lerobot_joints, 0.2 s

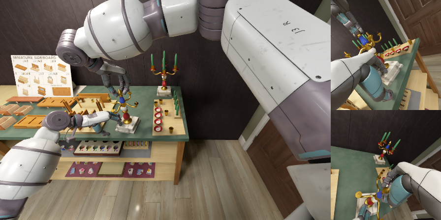R joints 142 17 -115 88 86 -99 132, 795 -44 245, 0 0 -100, 41 -91 0, 17, tips 19 38 153, 35 75 155, 9 77 154. L joints 65 28 -31 94 79 -65 -42, 770 41 42, 13 -34 -93, -30 88 -36, 61, tips 22 -17 153, 30 -99 155, 6 -99 154. Torso joints 422. Base. Head -24 40. Camera 216 -34 565, 70 -32 -63, -41 -91 0
{"right_j1.pos": 141.5, "right_j2.pos": 16.5, "right_j3.pos": -114.7, "right_j4.pos": 88.4, "right_j5.pos": 85.5, "right_j6.pos": -98.9, "right_j7.pos": 131.5, "right_grip.pos": 15, "right_thumb_x.pos": 19.3, "right_thumb_y.pos": 37.9, "right_thumb_z.pos": 152.8, "right_index_x.pos": 34.9, "right_index_y.pos": 75.0, "right_index_z.pos": 155.0, "right_middle_x.pos": 8.6, "right_middle_y.pos": 76.6, "right_middle_z.pos": 154.3, "left_j1.pos": 64.7, "left_j2.pos": 28.1, "left_j3.pos": -30.8, "left_j4.pos": 93.5, "left_j5.pos": 79.1, "left_j6.pos": -65.1, "left_j7.pos": -42.1, "left_grip.pos": 51, "left_thumb_x.pos": 21.5, "left_thumb_y.pos": -17.3, "left_thumb_z.pos": 153.2, "left_index_x.pos": 29.7, "left_index_y.pos": -98.9, "left_index_z.pos": 154.9, "left_middle_x.pos": 5.9, "left_middle_y.pos": -98.9, "left_middle_z.pos": 154.2, "t1.pos": 422.1, "forward.pos": 0.0, "left.pos": 0.0, "turn_left.pos": 0.0, "pan.pos": -24.2, "tilt.pos": 39.5}

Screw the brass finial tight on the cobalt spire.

{"right_j1.pos": 143.0, "right_j2.pos": 22.1, "right_j3.pos": -114.7, "right_j4.pos": 96.2, "right_j5.pos": 77.3, "right_j6.pos": -87.4, "right_j7.pos": 114.0, "right_grip.pos": 16, "right_thumb_x.pos": 19.2, "right_thumb_y.pos": 36.3, "right_thumb_z.pos": 152.7, "right_index_x.pos": 34.5, "right_index_y.pos": 77.0, "right_index_z.pos": 155.0, "right_middle_x.pos": 8.6, "right_middle_y.pos": 79.2, "right_middle_z.pos": 154.3, "left_j1.pos": 65.4, "left_j2.pos": 27.8, "left_j3.pos": -32.1, "left_j4.pos": 92.4, "left_j5.pos": 78.0, "left_j6.pos": -66.3, "left_j7.pos": -41.2, "left_grip.pos": 39, "left_thumb_x.pos": 21.5, "left_thumb_y.pos": -16.7, "left_thumb_z.pos": 153.2, "left_index_x.pos": 29.7, "left_index_y.pos": -98.7, "left_index_z.pos": 154.9, "left_middle_x.pos": 6.3, "left_middle_y.pos": -90.8, "left_middle_z.pos": 155.5, "t1.pos": 420.4, "forward.pos": 0.0, "left.pos": 0.0, "turn_left.pos": 0.0, "pan.pos": -24.2, "tilt.pos": 39.5}
